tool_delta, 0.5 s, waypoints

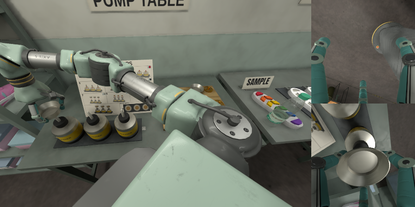R -452 389 298, -7 99 -7, -69 -11 -72, 69, tips 0 -44 146, 36 23 146, -36 22 146. L -455 381 -196, 0 100 0, 35 0 94, 142, tips 0 82 147, 71 -41 147, -71 -41 147. Base. Head -50 48. Camera 569, 0 74 67, 100 0 0

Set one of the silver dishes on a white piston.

R501499500500500500503t500498500i502501500m498501500 L500500500 B500500500
